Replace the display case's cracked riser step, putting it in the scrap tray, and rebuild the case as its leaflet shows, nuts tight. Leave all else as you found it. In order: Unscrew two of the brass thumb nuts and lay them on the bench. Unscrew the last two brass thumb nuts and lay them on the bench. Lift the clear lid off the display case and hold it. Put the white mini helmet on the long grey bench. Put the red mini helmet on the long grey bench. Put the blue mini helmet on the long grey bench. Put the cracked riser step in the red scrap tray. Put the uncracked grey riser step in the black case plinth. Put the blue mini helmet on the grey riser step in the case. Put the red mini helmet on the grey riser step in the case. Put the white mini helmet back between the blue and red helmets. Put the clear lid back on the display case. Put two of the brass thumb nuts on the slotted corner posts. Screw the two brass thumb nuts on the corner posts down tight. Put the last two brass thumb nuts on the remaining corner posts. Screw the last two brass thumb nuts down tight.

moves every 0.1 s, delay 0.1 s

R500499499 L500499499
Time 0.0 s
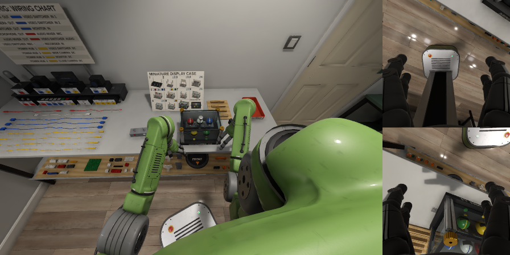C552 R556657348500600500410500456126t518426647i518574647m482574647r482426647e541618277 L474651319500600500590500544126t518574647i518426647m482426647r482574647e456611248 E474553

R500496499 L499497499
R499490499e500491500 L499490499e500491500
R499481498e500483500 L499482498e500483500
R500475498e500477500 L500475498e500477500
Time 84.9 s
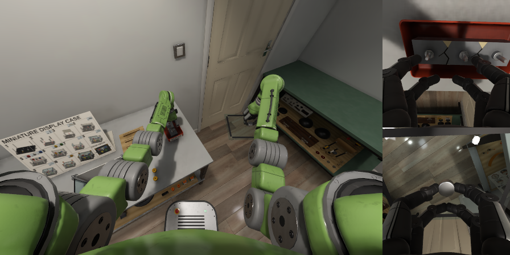C555 R586649368500600500400500500019t518483645i518519646m482505641r482496641e564604295 L467684389503600501454500589091t518554647i518447647m482469645r482531645e457613311 E500555

L492453494500509500500t500501500i500498500m500481502r500519502
L485446489500516500500t500497500i500502500m500491500r500509500
L475447483499527500500t500496500i500504500m500496500r500504500
L465453477499538501500t500496500i500504500m500498500
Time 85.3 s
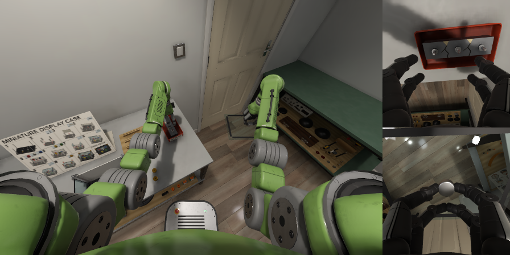C555 R586649368499600500400499500019t518483645i518519646m482505641r482496641e564604295 L461663385503600502475499597092t518554647i518446647m482451647r482550647e454612307 E500555

L454467471500548501500i500503500
L447480467500554501500m500499500r500501500
L441491465499558501500
L439497466499560502500
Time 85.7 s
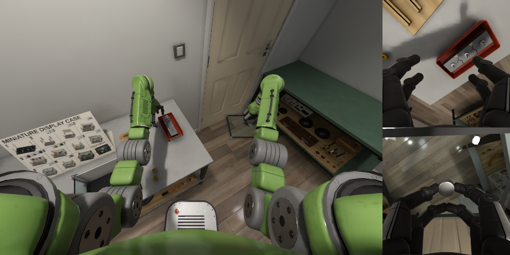C555 R586649368499600500400499500019t518483645i518519646m482505641r482496641e564604295 L440653373502600501547498588087t518551646i518448647m482449647r482551647e446609297 E500555

L439500468499558502500
L442501471499554501500
L451500476499546501500
L461500481499537501500
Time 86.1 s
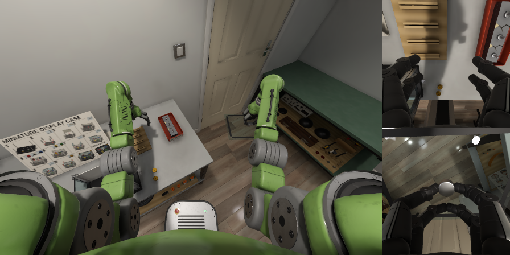C555 R586649368500600500400500500019t518483645i518519646m482505641r482496641e564604295 L418654362501600500595499532087t518551646i518448647m482449647r482551647e438606289 E500555

Re500500502 L473500487499525501500e492489495
L483500492500515501500
L492499496
L498499498500502500500
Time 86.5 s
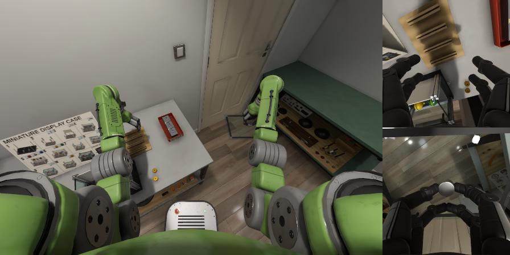C555 R586650368500600500400500500019t518483645i518519646m482505641r482496641e564605295 L409655358500600500600500507087t518551646i518448647m482449647r482551647e435604287 E500555

hold
hold
hold
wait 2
L501500498
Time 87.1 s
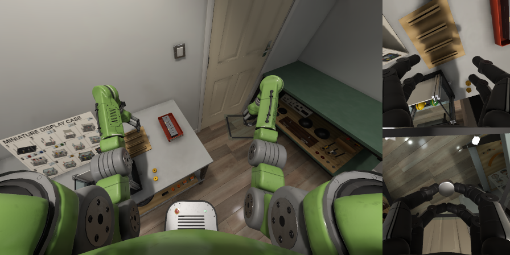C555 R586650368500600500400500500019t518483645i518519646m482505641r482496641e564605295 L409655359500600499600500506087t518551646i518448647m482449647r482551647e435604287 E500555

hold
L501499499
hold
hold
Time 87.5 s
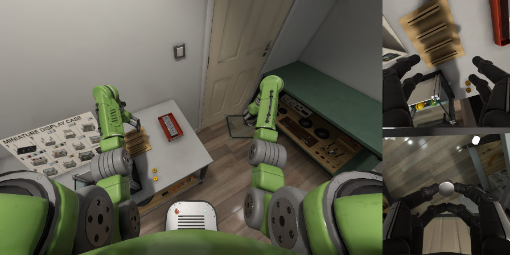C555 R586650368500600500400500500019t518483645i518519646m482505641r482496641e564605295 L410655359500600499600500506087t518551646i518448647m482449647r482551647e435604287 E500555

B499502502
B494509510
B487519521
B480529533
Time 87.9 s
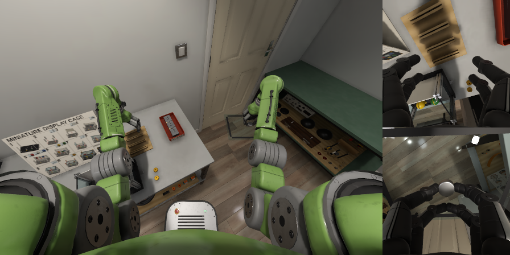C555 R585651367499600500400499500019t518483645i518518646m482505641r482496641e561605293 L409654358500600499600500506087t518551646i518448647m482449647r482551647e433604285 E500555

B473537543
B467545552
B463550558
B461553562
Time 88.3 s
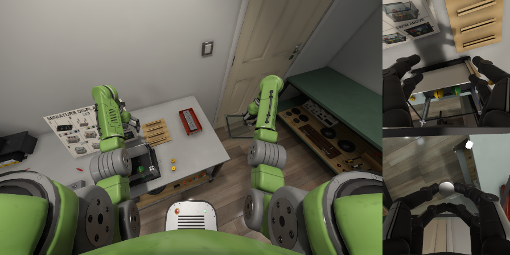C555 R586650367500600500400500500019t518483645i518519646m482505641r482496641e564605294 L409655358500600499600500506087t518551646i518448647m482449647r482551647e435604286 E500555

B460554563
B460554563
B461552561
B464548557
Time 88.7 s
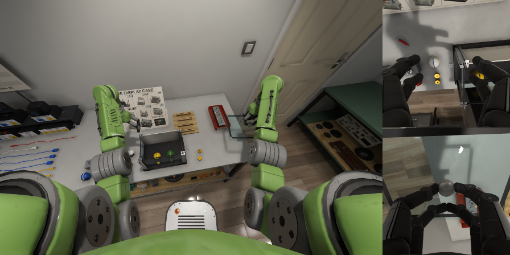C555 R586650367500600500400500500019t518483645i518519646m482505641r482496641e565605295 L410655358501600499600499506087t518551646i518448647m482449647r482551647e436604286 E500555

B469542549
L502499499500500501500 B475535540
B482526530
B489516519
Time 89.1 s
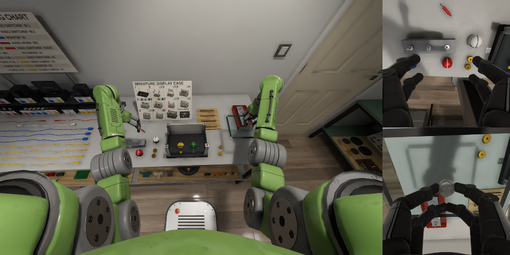C554 R587649368500600500400500500019t518483645i518519646m482505641r482496641e567605297 L411655359501600500600499506087t518551646i518448647m482449647r482551647e438604288 E500555

hold
hold
hold
hold
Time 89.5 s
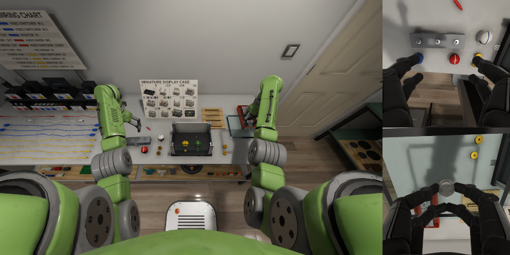C555 R586651368500600500400500500019t518483645i518519646m482505641r482496641e564605295 L410655359500600499600500506087t518551646i518448647m482449647r482551647e435604287 E500555

hold
hold
hold
hold
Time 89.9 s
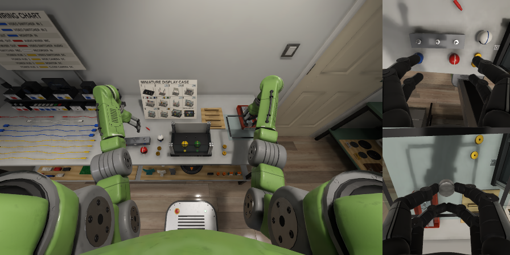C555 R586650368500600500400500500019t518483645i518519646m482505641r482496641e565605296 L410655359500600500600500506087t518551646i518448647m482449647r482551647e436604287 E500555

hold
hold
L501500499
L500506498
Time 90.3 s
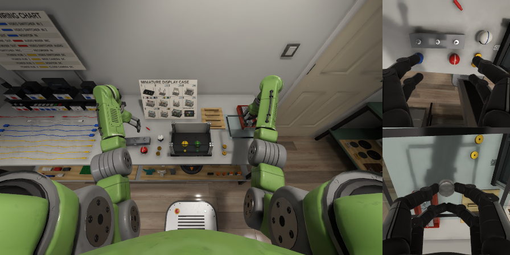C555 R586650368500600500400500500019t518483645i518519646m482505641r482496641e564605295 L410655358500600499600500506087t518551646i518448647m482449647r482551647e435604286 E500555

L500515498501500500500
L500529498
L500540498
L500543499
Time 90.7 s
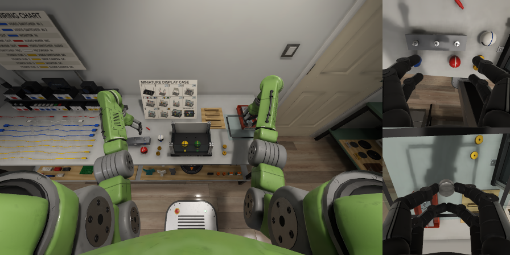C555 R586650368500600500400500500019t518483645i518519646m482505641r482496641e564605296 L410666359500600500600500506087t518551646i518448647m482449647r482551647e436610286 E500555

L500540499
L500530499
L500519498
L500507499
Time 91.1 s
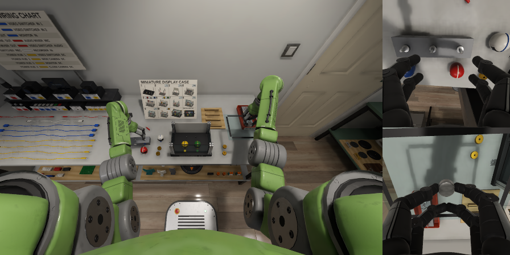C555 R586650368500600500400500500019t518483645i518519646m482505641r482496641e564605295 L410679358500600500600500506087t518551646i518448647m482449647r482551647e436615285 E500555

L499502498
hold
hold
hold
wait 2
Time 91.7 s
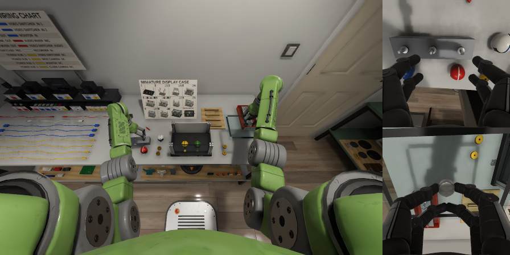C555 R586650368500600500400500500019t518483645i518519646m482505641r482496641e564605295 L410680358500600500600500506087t518551646i518448647m482449647r482551647e436616285 E500555

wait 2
L500507499
L500515499500499500500
L500520499
L500520499
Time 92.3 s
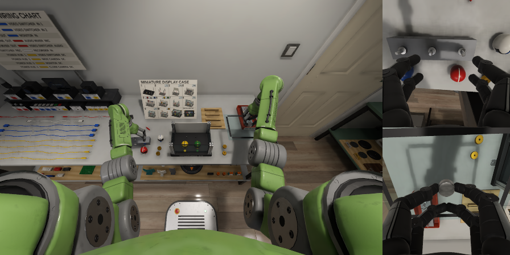C555 R586650368500600500400500500019t518483645i518519646m482505641r482496641e564605295 L410684359500600500600500507087t518551646i518448647m482449647r482551647e436618286 E500555

L500516499
L500510499
L500504499
hold
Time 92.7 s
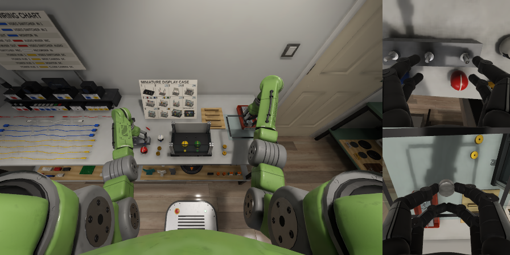C555 R586650368500600500400500500019t518483645i518519646m482505641r482496641e564605295 L410690359500600500600500507087t518551646i518448647m482449647r482551647e436619286 E500555

hold
hold
Lt500495500i500505500m500505500r500495500
Lt500489500i500511500m500511500r500489500
L500499498t500489500i500512500m500512500r500488500
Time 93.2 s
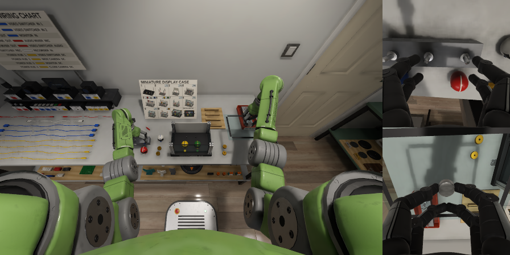C555 R586650368500600500400500500019t518483645i518519646m482505641r482496641e564605295 L410690359500600500600500507081t518548647i518451647m482452647r482548647e436620286 E500555

Lt500492500i500512500m500512500r500488500
Lt500507500i500499500m500512500r500488500
Lm500512500r500488500
Lt500496499i500504499m500503499r500497499
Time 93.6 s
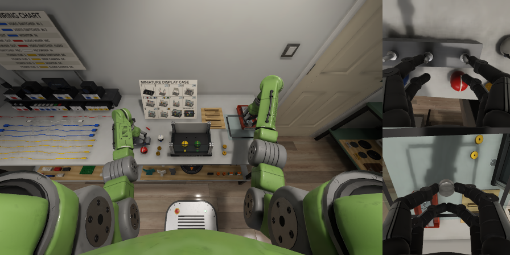C555 R586650368500600500400500500019t518483645i518519646m482505641r482496641e564605295 L410690358500600500600500507074t518546647i518456647m482467647r482533647e436620286 E500555

L501499499t500485499i500516498m500509497r500490497
Lt500478497i500526495m500518494r500482494
L500499499t500480497i500529495m500520494r500480494
Lt500478496i500532493m500516495r500484495
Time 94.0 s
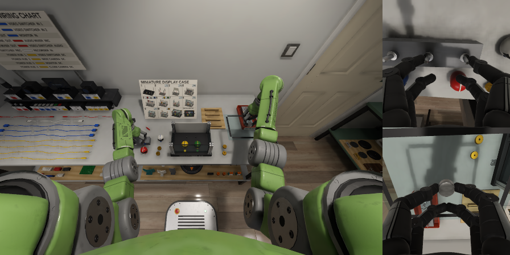C555 R586650368500600500400500500019t518483645i518519646m482505641r482496641e564605295 L410690358500600500600500507068t518542646i518458646m482481643r482518643e436620286 E500555

Lm500508498r500492498
L500493499m500503500r500497500
L500485499i500531494
L501469499
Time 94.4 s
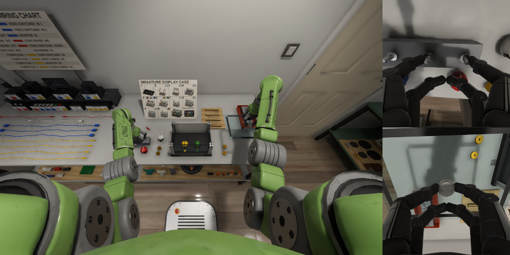C555 R586650368500600500400500500019t518483645i518519646m482505641r482496641e564605295 L410689359500600500600500507067t518542646i518458646m482492640r482508640e436619285 E500555

L502454498
L509441499500501500500
L519435500
L534434502
